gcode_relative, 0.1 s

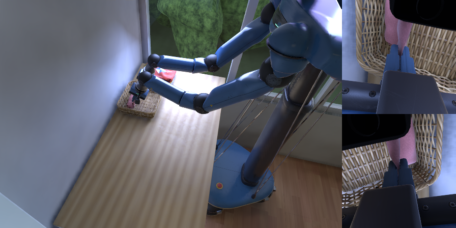R 703 -52 83, 38 9 -92, 92 2 39, 6. L 701 48 83, 39 -14 -91, -92 -2 -39, 5. Base. Camera 279 913 1036, 15 -64 -75, -97 -26 3

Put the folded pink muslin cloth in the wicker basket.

T1 G91 G1 X-5.1 Y0.2 Z-5.2 A0.0 B0.9 C0.0 S4.5
T2 G91 G1 X-4.9 Y-0.2 Z-5.2 A0.0 B0.7 C0.0 S7.1
